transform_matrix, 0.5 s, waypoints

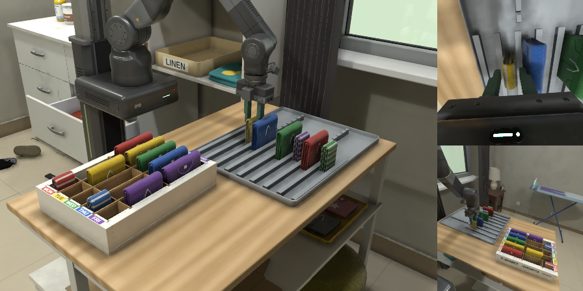R 555 77 80, 0 0 -100, 100 1 0, 34. Base. Camera 1324 -944 638, -59 66 -45, 74 67 1
matrix: -0.010 1.000 0.001 0.555 1.000 0.010 0.001 0.077 0.001 0.001 -1.000 0.080; gripper: 0.034
base: 0.000 0.000 0.000

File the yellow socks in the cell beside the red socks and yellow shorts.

matrix: -0.010 1.000 0.002 0.555 1.000 0.010 0.001 0.077 0.001 0.002 -1.000 0.080; gripper: 0.016
